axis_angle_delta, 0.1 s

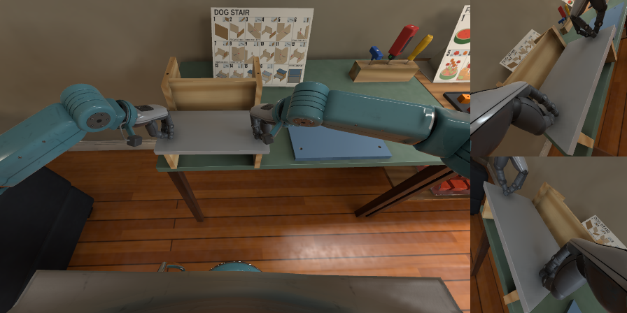R 504 -62 932, 3 2 -100, 86 51 4, 0, tips 11 38 119, 21 46 124, 3 48 124. L 496 214 933, 4 -3 -100, -89 45 -5, 0, tips 14 -48 119, 26 -52 125, 3 -47 124. Base. Camera 131 1 1370, 56 1 -83, 2 -100 0

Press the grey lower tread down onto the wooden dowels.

right position: 0.1 0.0 -0.5; rotation: -0.21 0.82 -0.53 0.1; gripper: 0.0; thumb: 0.0 0.1 0.0; index: 0.0 0.2 0.1; middle: -0.1 0.5 0.3
left position: 0.1 0.0 -0.5; rotation: 0.81 0.58 0.08 0.2; gripper: 0.0; thumb: -0.5 0.7 0.3; index: 0.1 -0.4 0.1; middle: -0.1 -0.4 0.2
base: 0.0 0.0 0.0
